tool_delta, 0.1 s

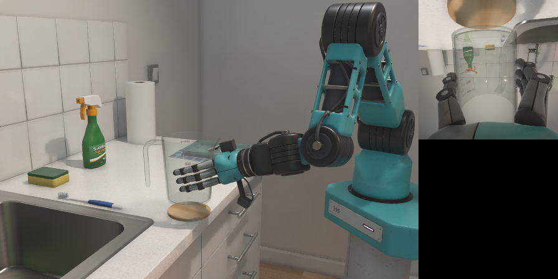R -30 294 883, -83 32 46, -48 1 -87, 101, tips 0 -63 122, 19 50 123, 0 53 123, -19 55 123. Camera 395, 0 24 97, 100 0 0

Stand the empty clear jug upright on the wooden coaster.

R511500504500500500485t500523506i500488501m500488502r500481502
